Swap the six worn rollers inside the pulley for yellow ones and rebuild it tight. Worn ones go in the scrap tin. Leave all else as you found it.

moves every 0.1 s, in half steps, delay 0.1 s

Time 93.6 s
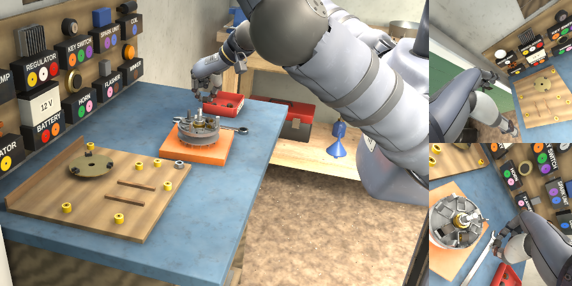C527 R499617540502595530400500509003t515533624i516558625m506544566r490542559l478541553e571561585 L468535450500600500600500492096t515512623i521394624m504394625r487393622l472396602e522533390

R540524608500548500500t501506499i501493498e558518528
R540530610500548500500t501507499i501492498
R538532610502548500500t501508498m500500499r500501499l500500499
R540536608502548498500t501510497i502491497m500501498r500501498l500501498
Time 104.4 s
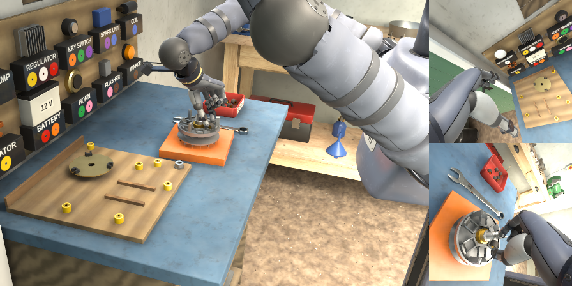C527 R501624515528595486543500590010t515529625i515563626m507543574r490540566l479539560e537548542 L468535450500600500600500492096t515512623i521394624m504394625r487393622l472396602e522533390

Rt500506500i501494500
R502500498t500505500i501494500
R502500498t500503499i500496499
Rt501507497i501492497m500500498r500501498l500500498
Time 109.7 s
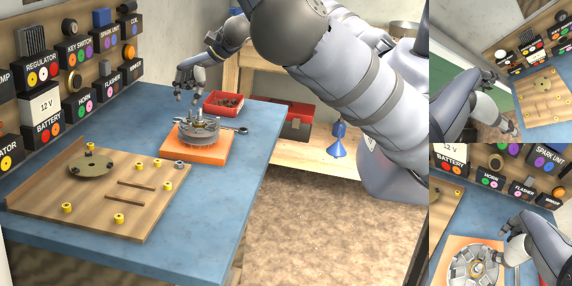C527 R485615525488596476410500544018t515524624i515570626m506543574r490540566l479539560e569558583 L468535450500600500600500492096t515512623i521394624m504394625r487393622l472396602e522533390

R454526396470450508500e452530476
R456538400470452506500e446538470
R458556412474458504500e444548466
R464572426478466502500e446558464
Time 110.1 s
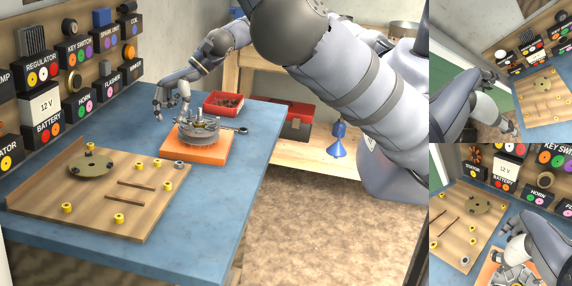C527 R476619501496589454400501509018t515524624i515570626m506543574r490540566l479539560e558565578 L468535450500600500600500492096t515512623i521394624m504394625r487393622l472396602e522533390

R476572454486478500500e460554472
R488560478492490500500e478542484
R496536494e492524494
Re500508500
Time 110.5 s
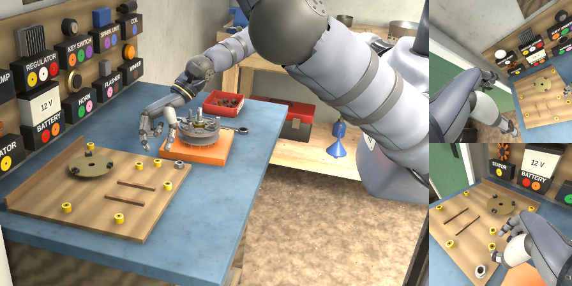C527 R470633490505583445400500490018t515524624i515570626m506543574r490540566l479539560e550575573 L468535450500600500600500492096t515512623i521394624m504394625r487393622l472396602e522533389

hold
R500500502
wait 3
R500500502
hold
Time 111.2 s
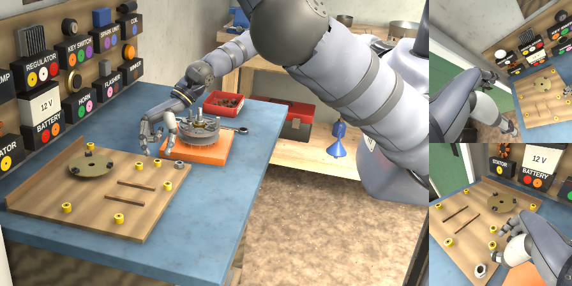C527 R471634490505583444400500491018t515524624i515570626m506543574r490540566l479539560e550576572 L468535450500600500600500492096t515512623i521394624m504394625r487393622l472396602e523533390

hold
hold
R502516488t500505500i500494500
R504528478500498500500
R504526482i500494500
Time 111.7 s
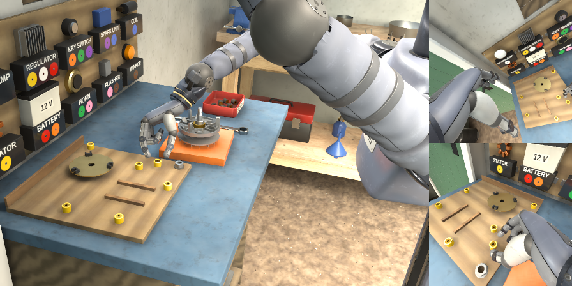C527 R471637489505583444400500491014t515526624i515567626m506543574r490540566l479539560e549576572 L468535450500600500600500492096t515512623i521394624m504394625r487393622l472396602e522533390

R502514492t500504500i500493500
Rt500504500i501494500
Ri501493499
Rt500501500i501496499
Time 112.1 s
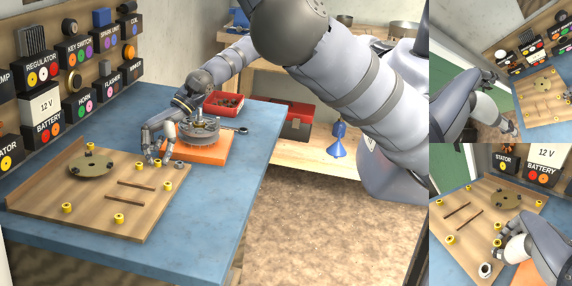C527 R471639487506583444401500490007t515530624i516561626m506543574r490540566l479539560e548578571 L468535450500600500600500492096t515512623i521394624m504394625r487393622l472396602e523533390

Rt500506498i501491497m500500499r500500499l500500498
Rt501511497i502487496m500500497r500500497
R500498500t501513496i502487495l501500497
R500486500506498500500t500509497i501492497m500500497r500500497
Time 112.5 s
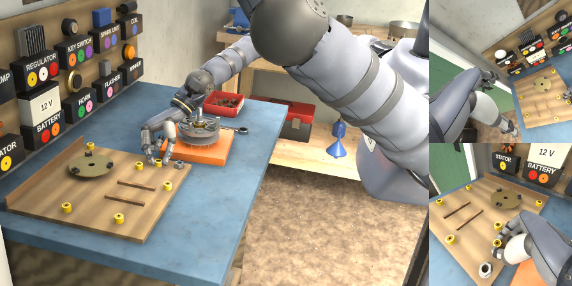C527 R471639487506583444401500490005t516530624i516559626m506543572r491540564l479539558e548578571 L468535450500600500600500492096t515512623i521394624m504394625r487393622l472396602e522533390

R498474500514494502500t500505498i500495498m500500497r500500497l501500497
R500468496528484504500m500500497
R502472494542474508500t501505499m500500497r499501497e480448470
R502478492554468514500t501506499i501495499m500500497l500501499e474440458
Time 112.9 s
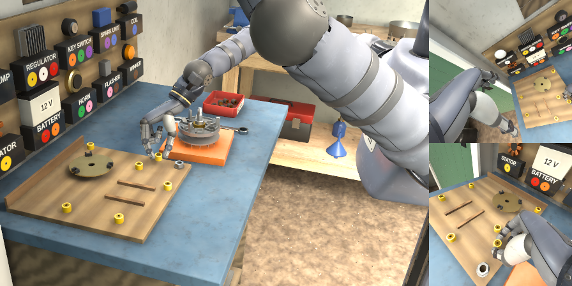C527 R471634487508590458402500482006t515530624i516559625m506544569r491540561l480539555e547574569 L468535450500600500600500492096t515512623i521394624m504394625r487393622l472396602e522533390

R502484492560464518500e474442452
R506490492562462522500
R508496494562462528500
R508502496560462534500
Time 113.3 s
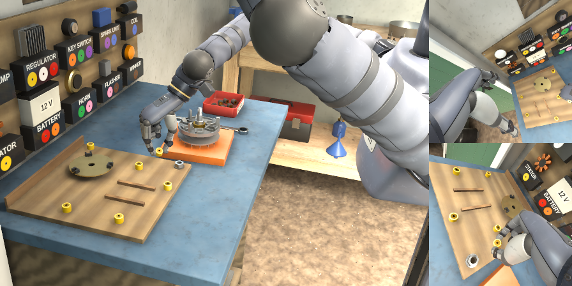C527 R472632487499600502410500456006t515530624i516559626m506544566r490541559l479540554e542562560 L468535450500600500600500492096t515512623i521394624m504394625r487393622l472396602e522533390

R510508496556464536500
R510514496550466538500
R508516496544466538500
R508520498536472532500e490506484
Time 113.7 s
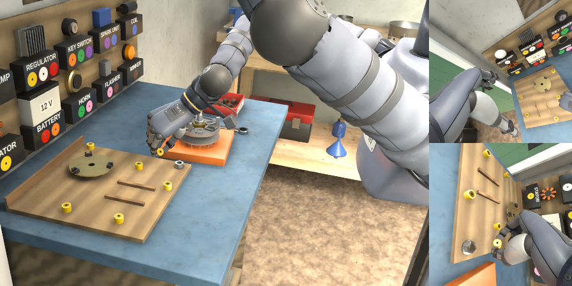C527 R472634488468588536425500434006t515530624i516559626m506544566r490541559l479540554e539556553 L468535450500600500600500492096t515512623i521394624m504394625r487393622l472396602e522533390

R506524500528478528500e490512488
R504526500518484520500
R504524500510490512500
R502514502504496506500
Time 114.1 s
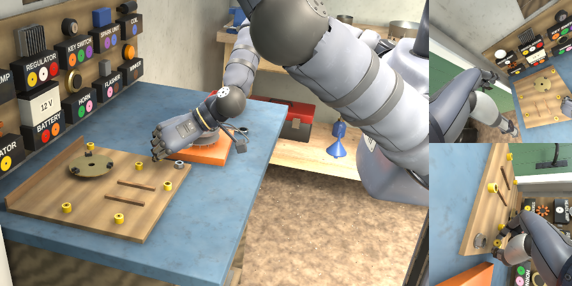C527 R473638488447572544436500423006t515530624i516559626m506544566r490541559l479540554e537559550 L468535450500600500600500492096t515512623i521394624m504394625r487393622l472396602e522533390

hold
R500500500
hold
Rt501504499i500496498r500501500
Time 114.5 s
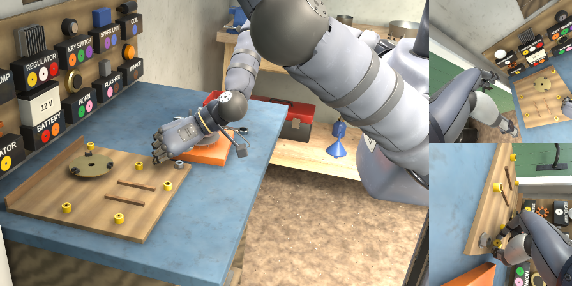C527 R473639488446571545436500423006t515530624i516559626m506544566r490541559l479540554e536561550 L468535450500600500600500492096t515512623i521394624m504394625r487393622l472396602e522533390

R500502500500498500500t500501500i500499500r500501500
R500500500t500499500i500501500r500499500
Rt500498500i500502500r500499500
R500496500500502500500t500497500i500503500
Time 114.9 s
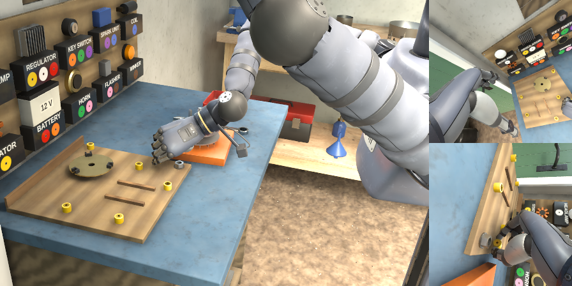C527 R473639488445571544437500422008t515529624i516561626m506544566r490541559l479540554e537561551 L468535450500600500600500492096t515512623i521394624m504394625r487393622l472396602e522533390

R500482500498508498500t500496500i499504500
R498470498494518494500t500496500i499507500m500500502r500500502l500500502
R496466500488534488500t500499500r500499503l500499503
R494466500482548484500m500500502l500498503e494476470
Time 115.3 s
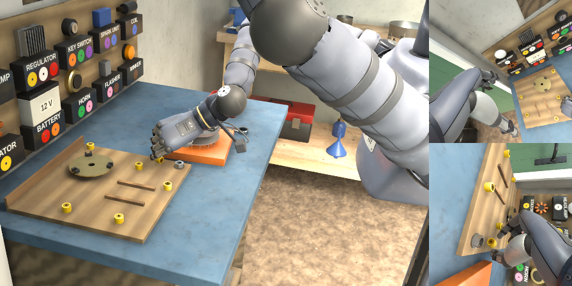C527 R473635488452574547430500429015t515525624i515567626m506544567r490540561l479540555e537559550 L468535450500600500600500492096t515512623i521394624m504394625r487393622l472396602e522533390

R492470502476558482500m500500502r500500502l500499502e490484466
R492476502474564484500m500500502r500500502l500500502e488496470
R492482504470566488500m500500502r500500502e488506476
R494486506468566490500m500500502r500500502
